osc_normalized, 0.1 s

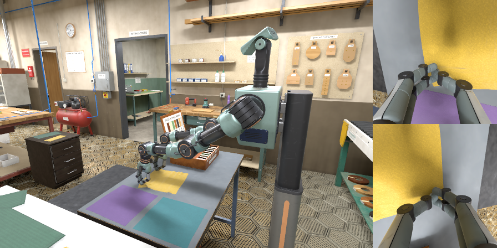R 685 -94 816, 26 8 -96, 96 0 26, 0, tips 0 -2 144, 12 3 146, -12 2 145. L 667 101 816, 21 -5 -98, -98 0 -21, 0, tips 0 2 144, 12 -3 146, -12 1 145. Base. Camera -59 1002 1458, 42 -88 -24, -90 -43 0

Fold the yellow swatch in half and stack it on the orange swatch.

[0.007, -0.008, 0.000, -0.009, -0.005, 0.003, 1.00, 0.000, 0.000, 0.000, 0.000, 0.000, 0.000, 0.000, 0.000, 0.000, 0.018, -0.002, 0.000, 0.000, 0.000, 0.000, 1.00, 0.000, 0.000, 0.000, 0.000, 0.000, 0.000, 0.000, 0.000, 0.000, 0.000, 0.000, 0.000]
